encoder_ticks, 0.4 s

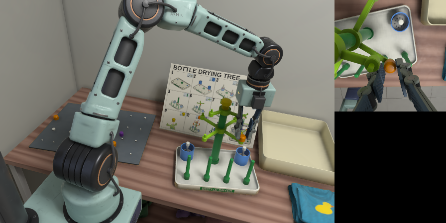R joints 6 34 -55 94 30 68 97, 388 -356 218, 0 -1 -100, 26 -96 1, 24. Torso joints 339. Base. Camera -325 -262 747, 80 19 -57, 27 -96 5
2114,2438,1419,3114,2389,2818,3149,24,339,0,0,2048

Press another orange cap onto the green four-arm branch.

2115,2438,1420,3111,2389,2822,3150,35,340,0,0,2048
